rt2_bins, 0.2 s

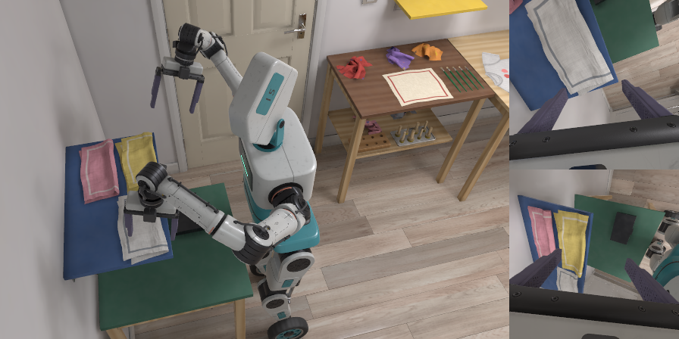R 353 -217 1331, 36 26 -90, -93 0 -37, 128. L 480 247 1274, 15 -4 -99, -96 24 -15, 110. Base. Camera 378 1025 2419, -16 -63 -76, -97 24 1

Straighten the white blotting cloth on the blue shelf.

0 128 128 128 128 128 128 0 148 135 118 134 137 119 48 128 128 128
